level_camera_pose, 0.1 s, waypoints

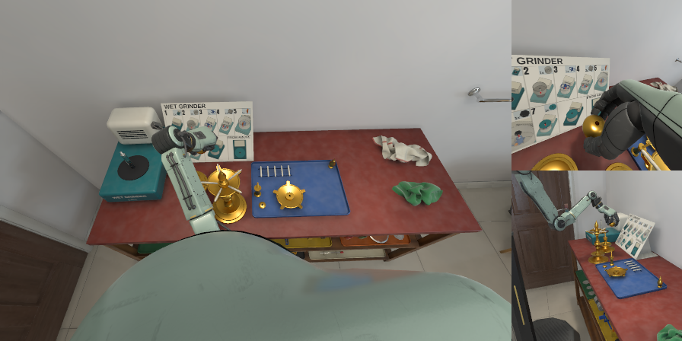R -222 694 565, -20 96 21, 72 0 70, 43, tips 19 24 149, 30 87 150, 8 87 150, -14 51 67. Base. Head -23 57. Camera 939, 0 84 55, 100 0 0
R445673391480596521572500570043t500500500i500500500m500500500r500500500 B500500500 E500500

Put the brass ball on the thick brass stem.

R431678385480596521574500567029t501518496i499490498m500491498
